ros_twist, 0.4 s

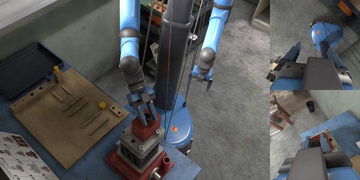R 620 78 1138, 45 54 -71, 77 -64 -1, 35. L 160 218 891, 0 0 -100, 0 -100 0, 94. Base. Camera 1189 216 2040, -59 -21 -78, -35 93 2

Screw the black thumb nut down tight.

right_twist: {linear: {x: -0.066, y: -0.073, z: -0.001}, angular: {x: 0.00, y: 0.00, z: 0.00}}
right_gripper: {position: 0.035}
left_twist: {linear: {x: 0.000, y: 0.000, z: 0.000}, angular: {x: 0.00, y: 0.00, z: 0.00}}
left_gripper: {position: 0.094}
cmd_vel: {linear: {x: 0.004, y: 0.001}, angular: {z: -0.002}}
